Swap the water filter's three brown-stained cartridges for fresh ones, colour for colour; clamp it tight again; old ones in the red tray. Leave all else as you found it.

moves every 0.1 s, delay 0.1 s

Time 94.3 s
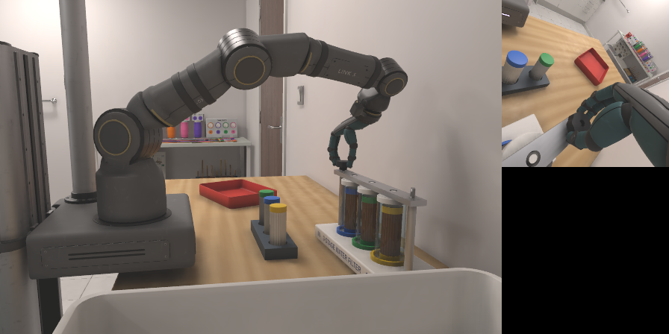C509 R554533485500600500445500583027t513519605i520558605m505559605e497479439

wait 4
R500498500
R499498501
hold
hold
hold
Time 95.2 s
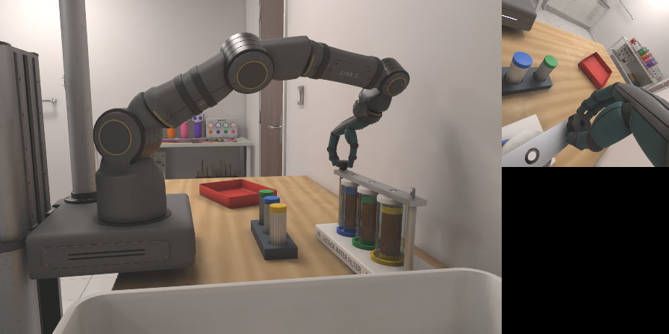C509 R554533485500600500443500582027t512519605i520558605m505559605e498480440

R500498501500502500500t500508498i500496499m500496499
R500498501500505500500t500501500i500501500m500499500
R500498501500513500500t500499500m500501500
R500498500500523500500t500499500i500502500m500502500
R500499500500539500500t500499500i500502500m500503500
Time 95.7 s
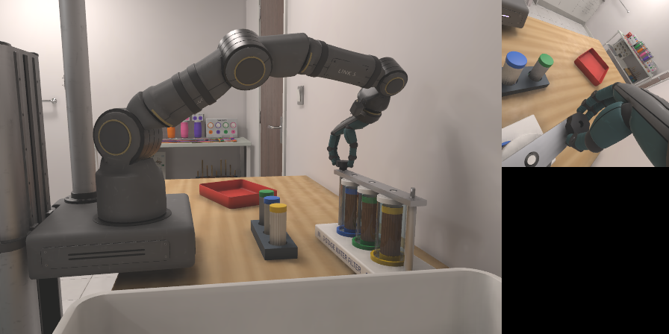C509 R554532485500600500451500587031t512516605i520559605m505560605e497479439

R499499500500554500500t500499500i500503500m500503500
R499499500500564500500t500497500i500504500m500503500
R499500499500568500500t501498499
R500501499500568499500t501500499
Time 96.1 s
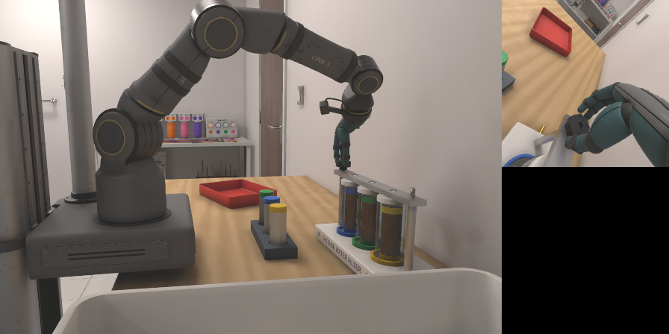C509 R554532485499600499512501599037t512513605i520563605m505563606e485466434

R501501499500567499500
R501500499500560499500t500501500
R501499499500553499500
R501499500500548499500
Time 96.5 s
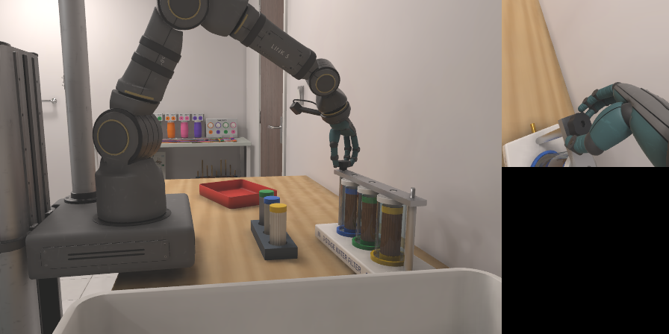C509 R554533485499600499579501562038t513514604i520564605m505564606e469454443

R501498501500546499500
R501498501500545499500
R502499500500546500500
R503499499499553499500
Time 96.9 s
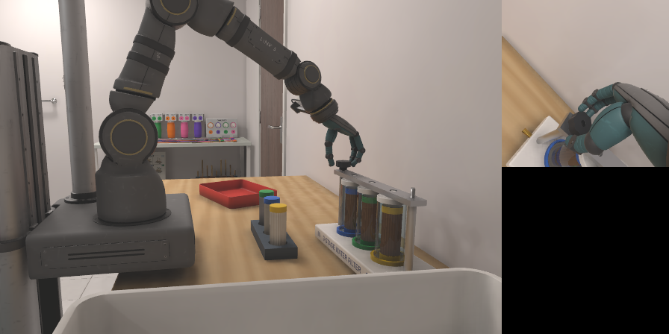C509 R554532485499600500599501511037t513514604i520564605m505564606e463452453

R503499498499561499500
R503499498498567499500
R502499498498569499500
R501500499498569500500
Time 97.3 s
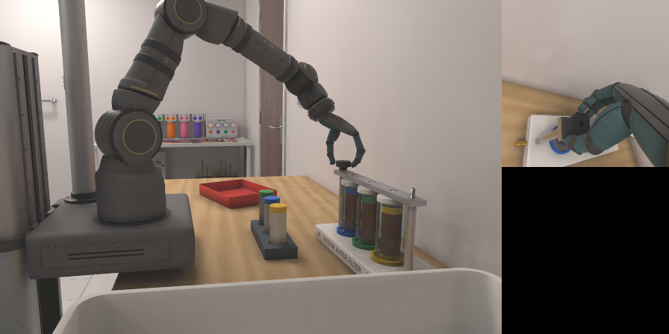C509 R554532485500600501582501442037t513514604i520564605m505564606e466455462

R500500499499568500500
R499500499499568500500
R499500500500564500500
R499501500500545501500
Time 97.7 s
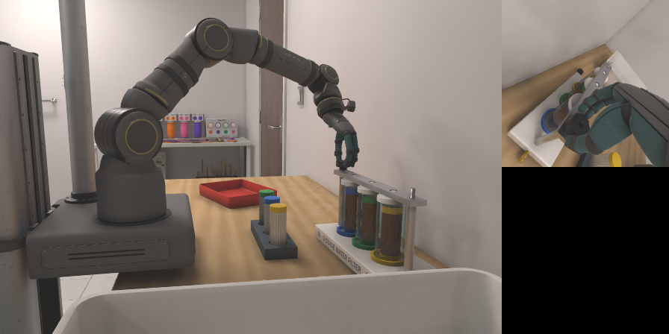C509 R555532485501600500512500401037t513514604i520564605m505564606e478467475

hold
hold
R499499499500501500500
hold
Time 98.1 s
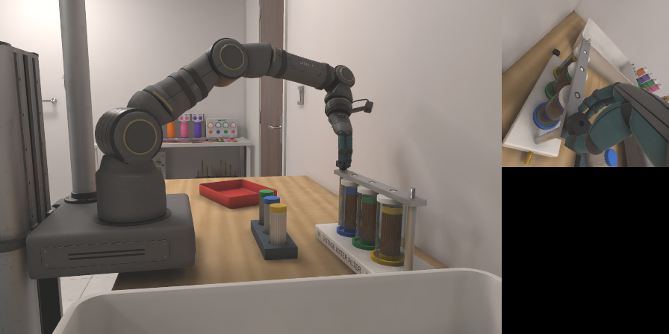C509 R554532485500600500483500401037t513514604i520564605m505564606e486477478

hold
R500499499500499500500t500503500i500497500m501497500
R500499499500498500500t500505500i500495500m501494500
R500499499500496500500i500495500
R500499499500494500500t500504500i500495500m500494500
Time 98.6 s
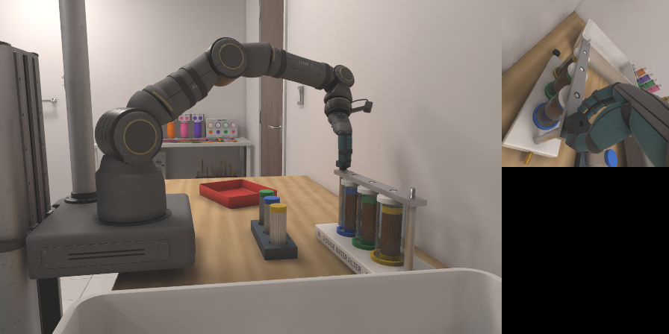C509 R554532485500600500484500401031t513517604i520561605m506560606e485477477

R500499499500487500500t500499500i500499500m500499499
R501500499500479500500t500506499i499498499m499497498
R501500499500462500500t500512498i499495499m499494498
R501499499500447500500t501516496i499493498m500492497
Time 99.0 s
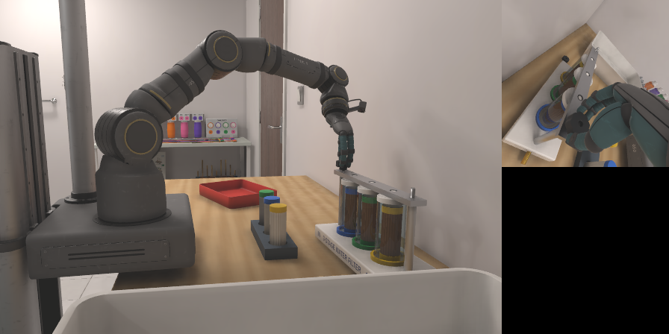C509 R554532485500600500502500400029t513518604i520559605m505559605e482473477

R501499499500436500500m500493498
R501499500500433500500i499493499m500492498
R501499500500432500500t500515496
R500499500501432500500
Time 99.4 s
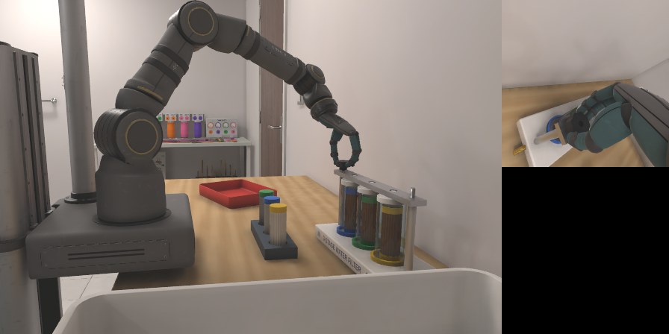C509 R554532485499600500570500428027t513518604i520558605m505558605e470460469

R500500500501436500500
R500500500501441500500
R500500501501446500500
R500500500500450500500
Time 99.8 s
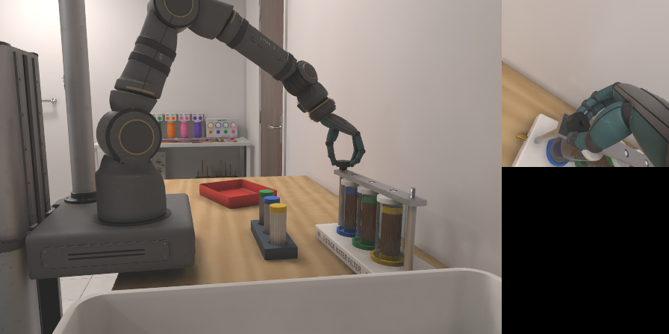C509 R554532485499600500600501496027t513519604i520559606m505558606e463452457

R500500500500453500500
R500500500500452500500e518506468
R501500500501448501500
R500499500502442501500
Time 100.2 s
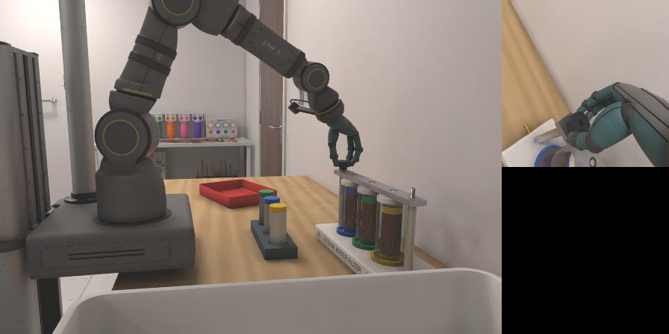C509 R554532485500600498585501552027t513519604i520559606m505559606e465452448

R500499501503437501500
R500498501503434501500
R500499501502432501500
R500499500501432501500
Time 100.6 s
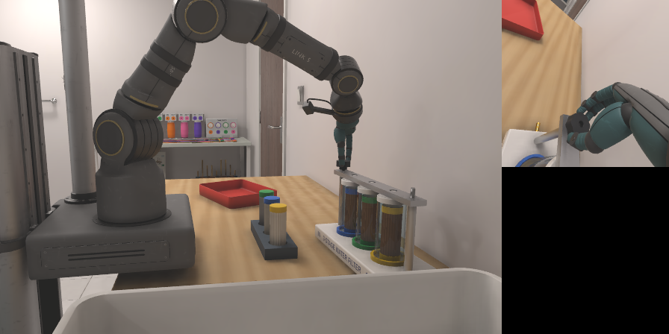C509 R554532485501600499526501596027t513518604i520558606m505558606e477460436

R499499500500431501500
R499499500500439501500
R499499500500459501500
hold
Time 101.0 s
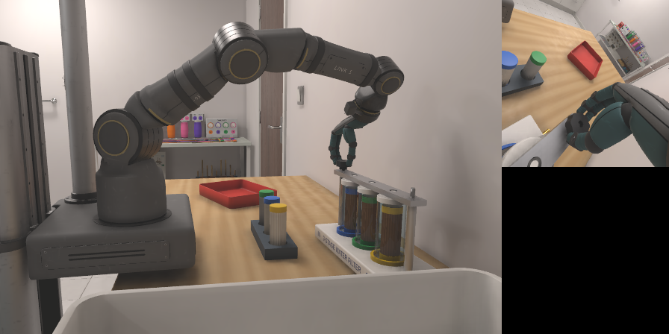C509 R554532485500600500451500587027t513518604i520558606m505558605e495476437

R499499500t499516496
hold
hold
hold
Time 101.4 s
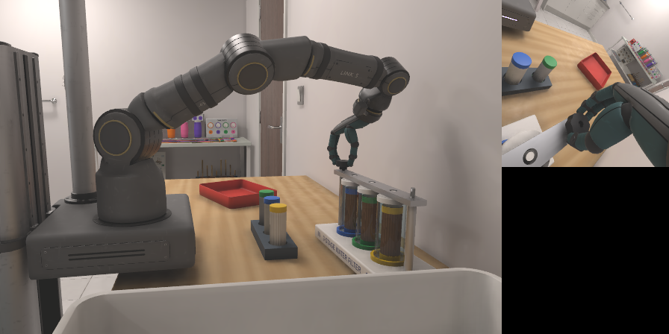C509 R554532485500600500443500582027t512518604i520558605m505558605e498481440

R500499500500502500500t499514497m501494498
R500499500500505500500t500506499i500497499m500497499
R500499500500513500500t500499500i500501500m499500500
R500499500500523500500m499501500
R500499500500539500500t500499500i500502500m500502500
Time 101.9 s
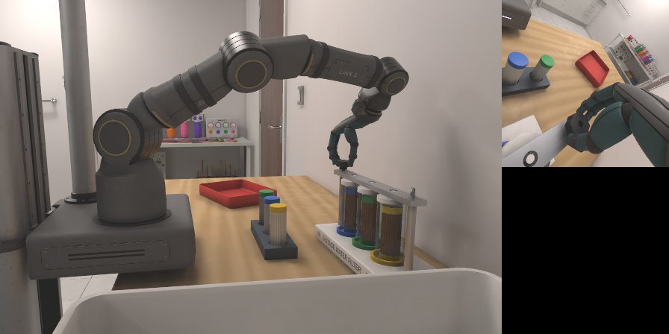C509 R554532485500600500448500585029t512517604i520558605m505558606e497479439

R500499500500554500500t501499500i500503500m500503500
R499499500500564500500t501497500i500504500m500504500
R499500500500568500500
R500500499500569500500
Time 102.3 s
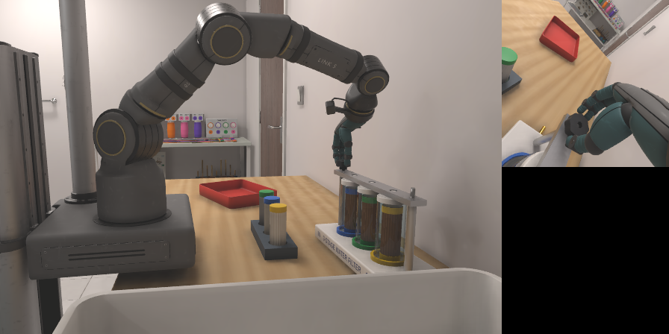C509 R554532485500600500502500600035t512514604i520562605m504561606e485466434

R501501498499567500500t500501500i500502500m500502500
R501500498500560499500m501502500
R501499499500553499500i500501500
R501498500500548499500t500501500
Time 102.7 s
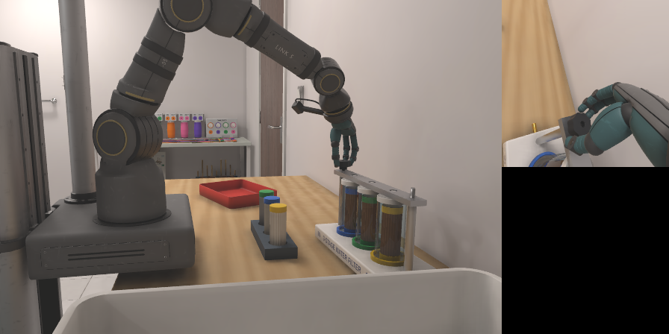C509 R554532485499600499573501568038t512513604i520564606m505564606e469454442

R501498501500546499500
R501498501500545499500
R502499500500546499500
R502499499499553500500
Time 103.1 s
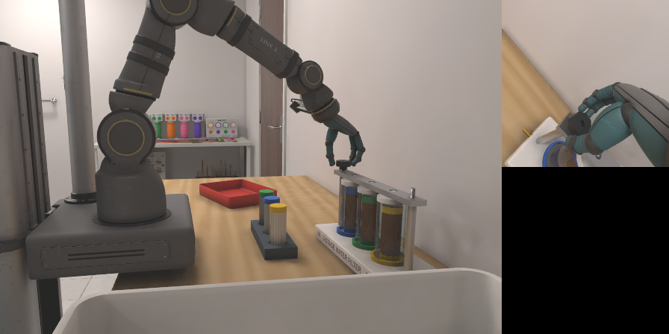C509 R554532485499600501598501518038t512514604i520564606m505565606e463452452

R503499498499561499500
R503499499498567499500
R502499499498569499500
R501500499498569500500
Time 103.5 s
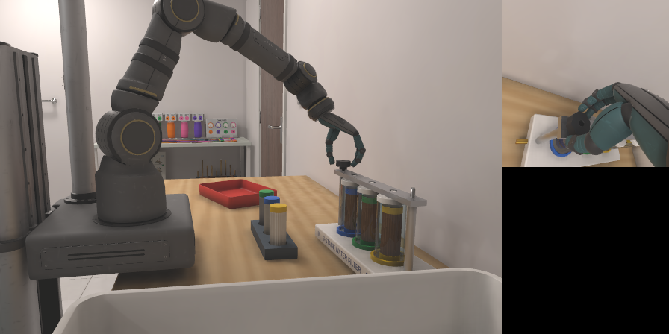C509 R554532485499600502587501451038t512514604i520564606m505565606e466455462

R499500499499569500500
R499501499499568500500
R499501500499564501500
R499501500499544501500
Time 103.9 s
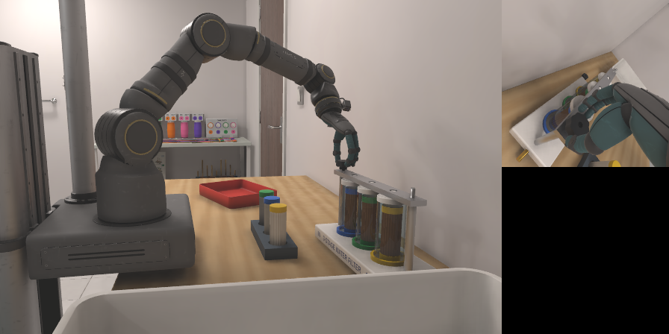C509 R554532485501600501522500402038t512514604i520564606m505565606e478467474

R499500499500522501500
hold
R500499498500501500500
hold
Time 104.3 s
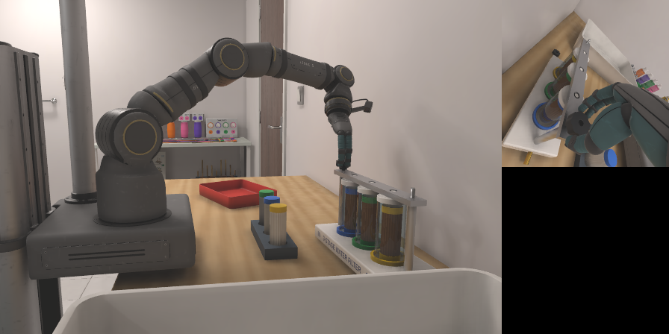C509 R554532485500600500483500401038t512514604i520564606m505565606e486477477

hold
R500499499500499500500t500503500i500497500m500496500
R500499499501498500500t500505500i500495500m500494500
R500499500501496500500t500505500i500494500m500494500
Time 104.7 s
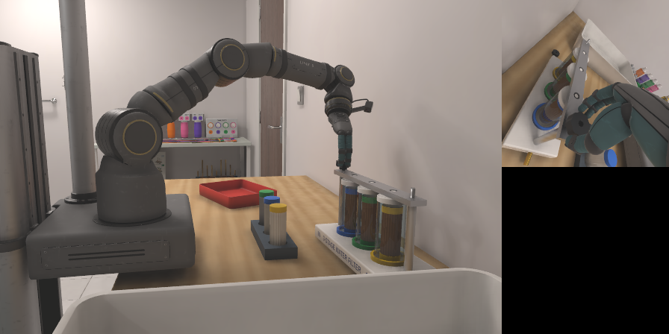C509 R554532485500600500483500401035t512516604i520563606m505563606e486477477

R500499500500494500500t500504500i500494500m500494500
R500499499500488500500t500501500i500499500m500498499
R500500499500479500500t500506499i499497499m500496498
R500499499500462500500t501512497i499494498m500494497
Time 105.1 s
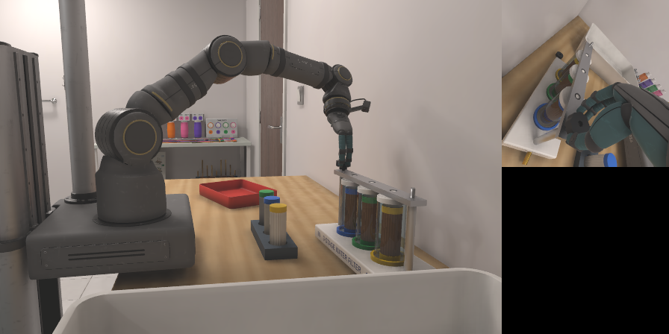C509 R554532485500600500490500400030t513517605i520559606m505559606e484475477

R500499499500446500500t501516496i499492498m500492497
R500499499500436500500
R500499499500433500500
R500499499501432500500
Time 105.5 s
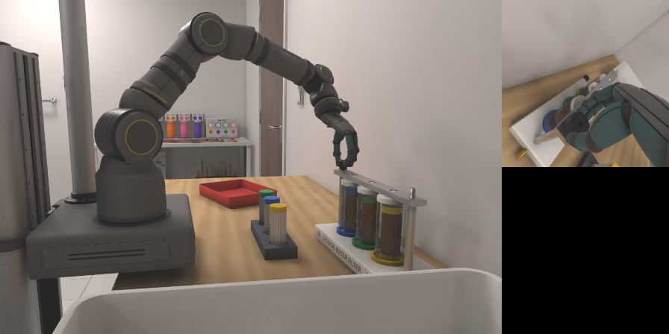C509 R554532485500600500545500411027t513519604i520559605m505558605e474463471

R500499499501433500500
R500499500501437500500
R499500500501442500500
R500499500501447500500
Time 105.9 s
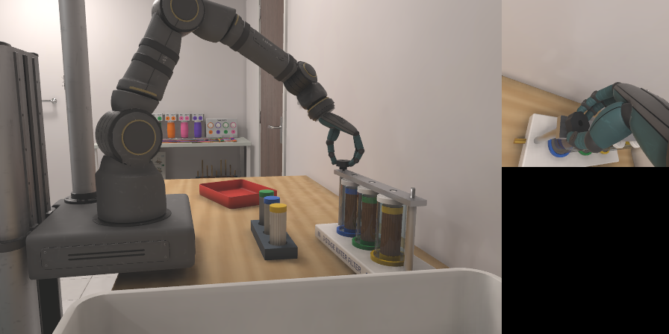C509 R554532485499600500596501471027t514519604i520559605m505559605e464453459

R500499499500452499500
R500499499500455499500t499513497i499491498m500491498
R500500499501454500500
R501500499501449501500e524509466
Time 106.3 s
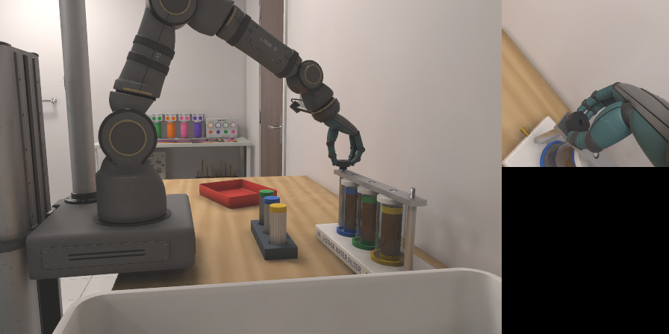C509 R554532485500600499595500531027t513520604i520560605m505560605e463452451

R501499500502444501500
R501499500502439501500
R500498500502435501500
R500498500502432501500
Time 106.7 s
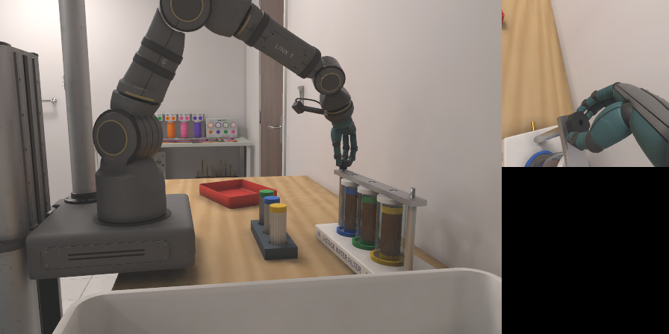C509 R554532485500600498557501582027t512519604i520559605m506559606e472456440

R500499499502431501500
R500499499501432501500
R500499499501436500500
R500499499500456500500t502515496
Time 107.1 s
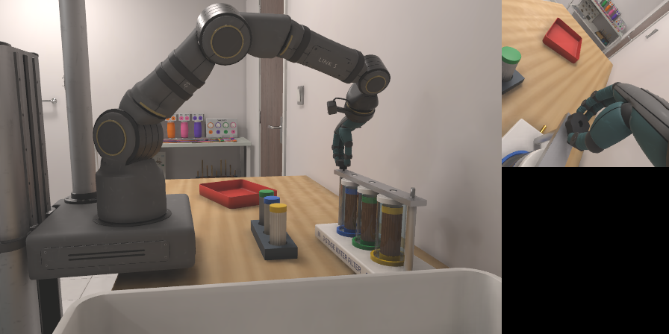C509 R554532485500600500478500598027t512519604i520558605m506559606e490471435

R500499499500477501500
hold
hold
hold
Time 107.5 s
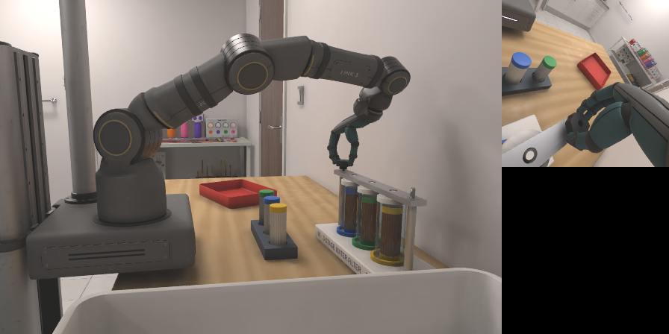C509 R554532485500600500442500582027t513519604i520558605m506559606e498481440

R500499499500502500500t500511498i499494499m500494498
R500499499500506499500t500504499i500498499m500498499
R500499499500513499500t500499500i500501500m500501500
R500500499500523500500t500499500i500501500m500501500
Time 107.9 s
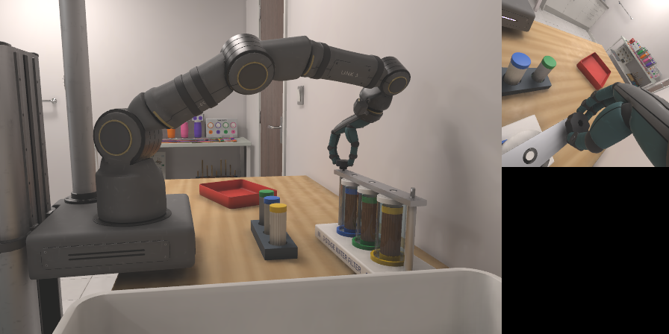C509 R554532485500600500445500584029t512518604i521559605m506560606e497479439

R500500499500540500500t501498500i500502500m500501500
R499500499500555500500t501498500i500502500m500502500
R499499499500564500500t501496500i500503500m500503500
R499500499500567500500t500498500m500504500
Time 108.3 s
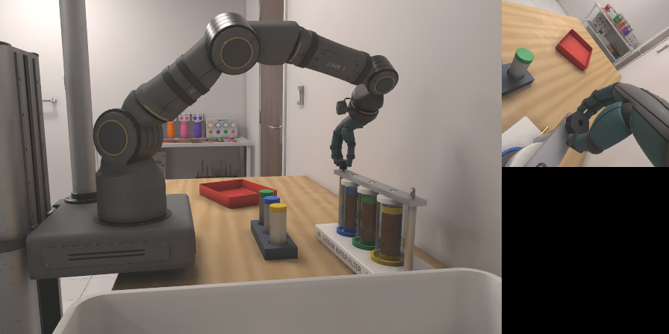C509 R554532485500600500482500598033t513516604i521561605m506561606e489470435

R500501499500568500500
R500501499500567500500i499501500m500501499
R500500499500561499500
R501499499500553499500
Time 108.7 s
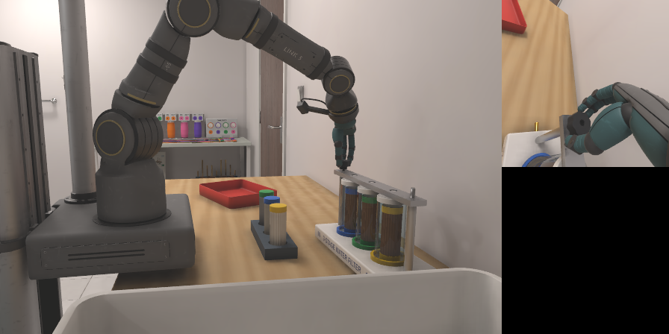C509 R554532484499600499560501580037t513514604i520564605m506565606e472456439

R501499500500547499500
R501499501501545499500
R500499501500544499500
R501499501500545500500
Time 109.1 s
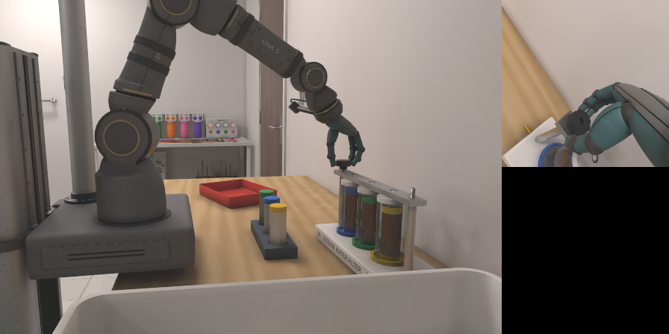C509 R554532484499600500595501531038t513514604i520564605m506564605e463452450

R502500500499552500500
R503500499499560499500
R502499499499566499500
R502499499499568499500
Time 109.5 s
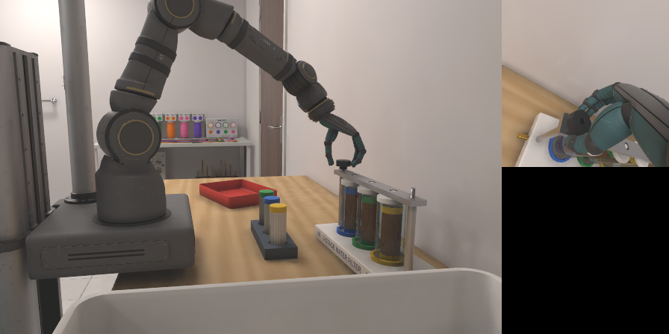C509 R554532485499600501596502472038t513514604i520564605m506564605e464453459

R501500499499569500500
R500501500499569500500
R500501500499569500500
R499501500499565501500
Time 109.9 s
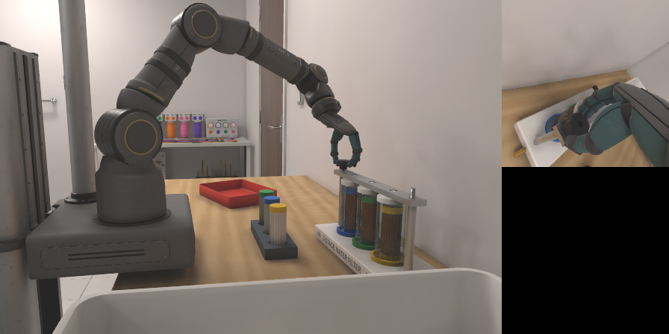C509 R555532484500600501544501410038t513514604i520564605m506564605e474462471

R499501500500547501500
hold
hold
R499500499500501500500
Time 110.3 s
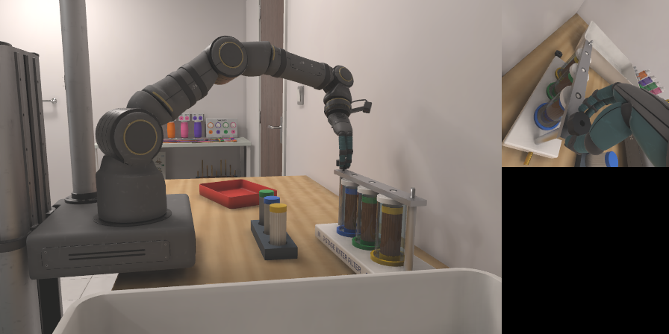C509 R554532485500600500484500401038t513514604i520564605m506564605e485476477

R500500499
hold
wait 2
R500499498
hold
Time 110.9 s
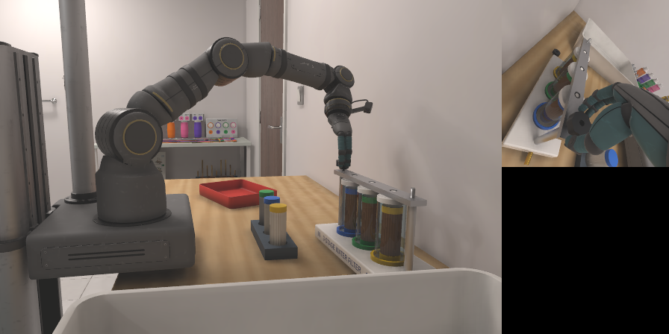C509 R554533485500600500483500401038t513514604i520564605m506564605e486477477

R501500498
hold
hold
hold
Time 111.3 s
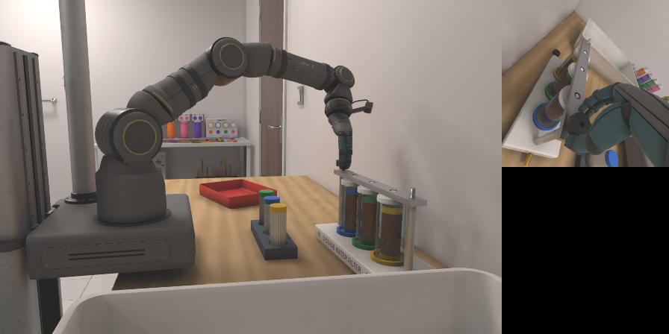C509 R554533484500600500483500401038t513514604i520564605m506564605e486477477

R500499499500499500500t500502500i500498500m500498500
R500499499500498500500t500505500i500495500m500493500
R500499499500497500500i500495500m500495500
R500500499500494500500t500499500i500495500m500495500
R500500499500488500500t500499500i500495500m500498500
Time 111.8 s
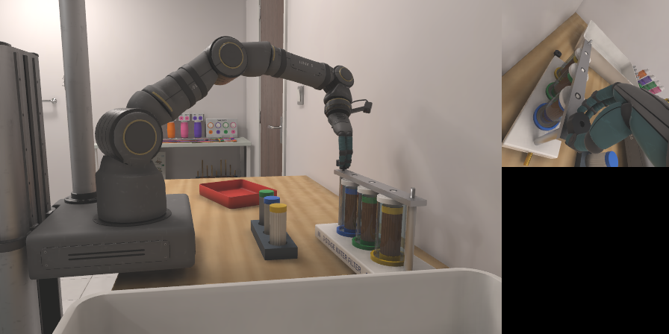C509 R554532484500600500486500401031t513516605i520559605m506560605e485476477

R500499499500479500500t500506499i500498499
R500499500500464500500t500513498i500497499m499497499
R500499499500451500500t500515497i500496498m499496498
R500499499500442500500t499511498i499496499
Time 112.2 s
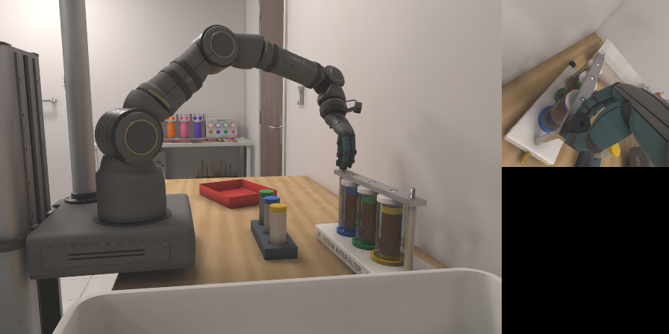C509 R555533484500600500516500401028t514517604i520558605m505558605e481470476

R500499498500439500500t499511498i499495499
R500499498500438500500t499513497m500495499
R500499498500439500500t499514497i499494499
R499499499500439500500
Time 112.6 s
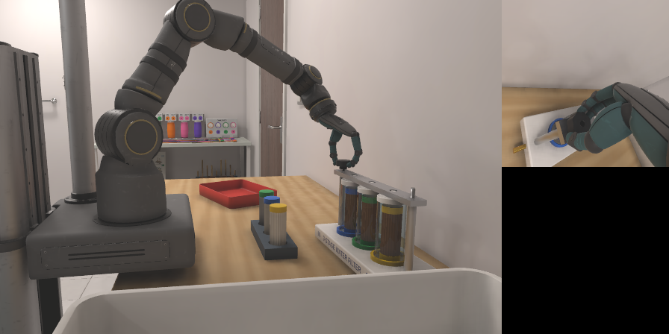C509 R555533485500600500578500437028t514518604i520558605m505558605e469458467

R499499498501440500500m500494498
R500499498501444500500t498513497i499493498
R500499498501450500500
R501499498500454499500
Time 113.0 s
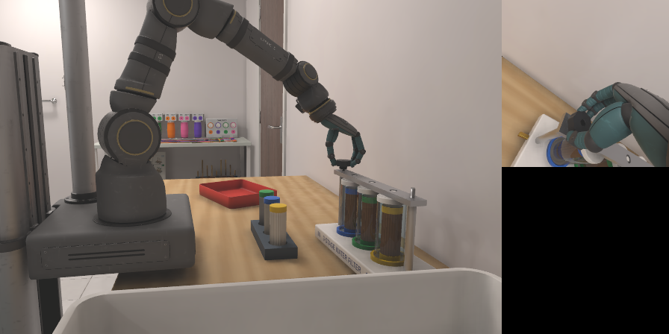C509 R554533485499600500600501503028t514519604i520559605m505559605e463452456

R501499498500456499500
R501499498500455500500
R501499498501452500500
R501499499502446501500e531516465
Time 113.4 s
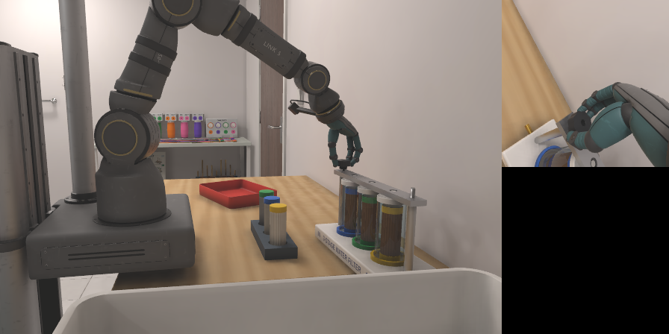C509 R554533485500600498584501554028t514519604i520559605m505559605e465452448

R501499499502441501500
R501498499502439501500
R501498499502438500500
R501498499502439500500
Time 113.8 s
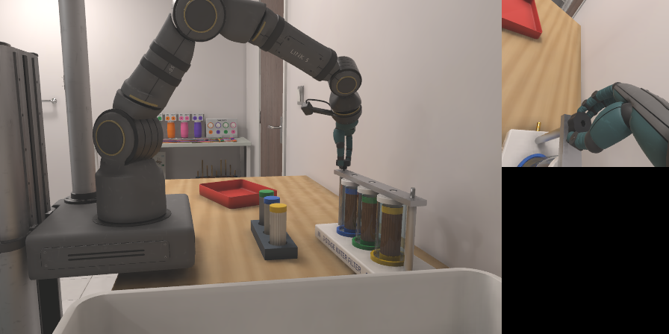C509 R554532485500600499530501596028t513519604i519559605m505559605e477459437

R501499498501450501500
R500500498500470501500
R500500499500487501500
hold
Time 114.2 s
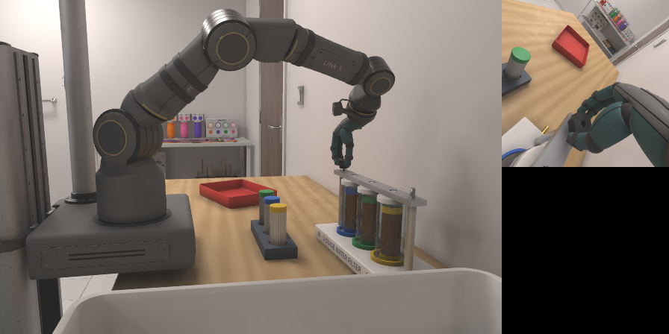C509 R554532485500600500477500597028t513518604i519558605m505559605e490471435

Rt498510498i500494499m501494498
Rt498508498i500496499m501495498
hold
Rt500509498
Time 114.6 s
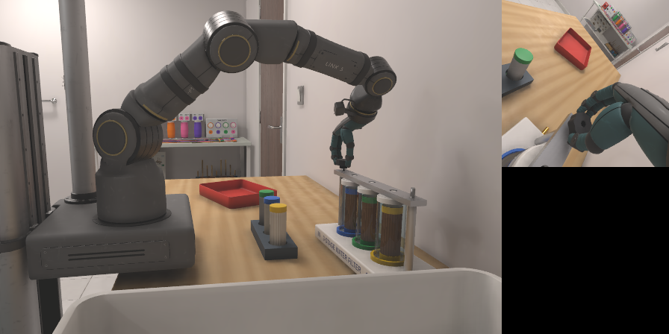C509 R554532485500600500475500597028t511518604i520558605m506559605e491472435

R501498499t501509499
R501495499
R501494499
R500494499
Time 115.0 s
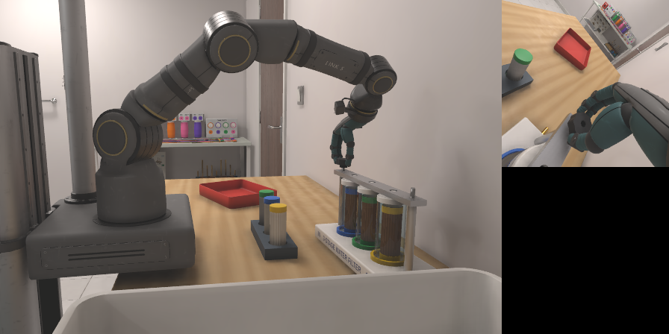C509 R554531485500600500475500597028t511518604i520558605m506559605e491472435

R500494500t501509498
R500494500t502509498
hold
hold
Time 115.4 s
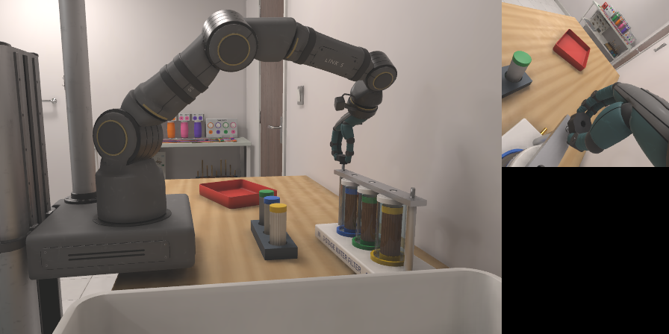C509 R554530485500600500475500597028t512518604i520558605m506559605e490471435

R500499499
hold
hold
R500494500
R499489501500501500500
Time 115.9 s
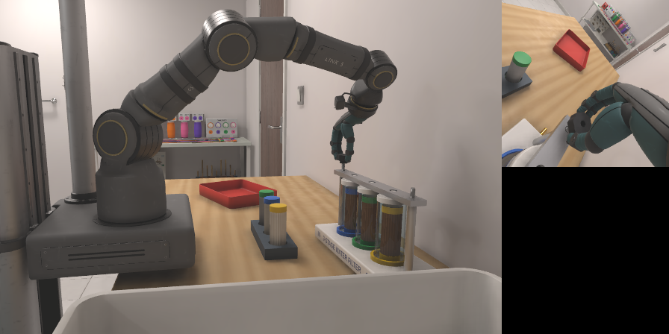C509 R554529484500600500475500597028t512518604i520558605m506559605e490471435

R496487506500503500500
R492491512500506500500
R487504521500509500500t502510498i499495499
R482519529500512500500
